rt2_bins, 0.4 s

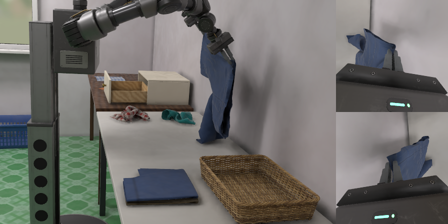R 745 -140 481, 62 6 -78, -78 -8 -63, 8. L 700 291 585, 62 7 -78, 77 12 63, 3. Base. Camera 246 -1867 666, 12 96 -24, 99 -11 6

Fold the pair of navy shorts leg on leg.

0 98 126 97 127 138 129 242 99 125 99 125 139 128 246 128 128 128
